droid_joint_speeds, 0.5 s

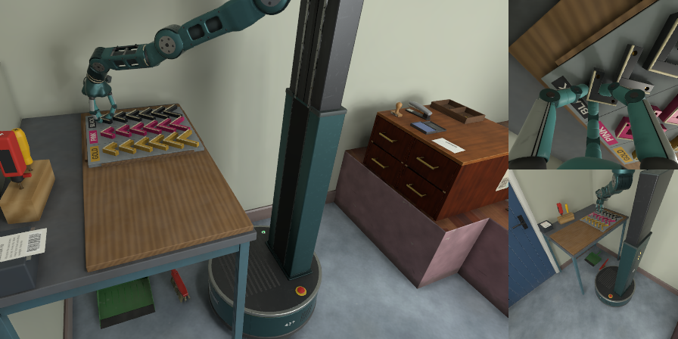R joints 33 56 23 -25 -45 -140, 577 -364 906, 0 0 -100, -48 87 0, 19, tips 0 -18 152, 16 9 152, -16 9 152. Torso joints 750. Base. Camera 559 945 1487, -37 -75 -55, -91 40 6

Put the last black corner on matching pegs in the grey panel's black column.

[0.00, -0.07, 0.24, 0.06, -0.15, -0.09, 0.78, 0.000, -0.011, 0.000, 0.014, 0.009, 0.002, -0.009, 0.005, 0.000, 0.000, 0.000, 0.000, 0.000]
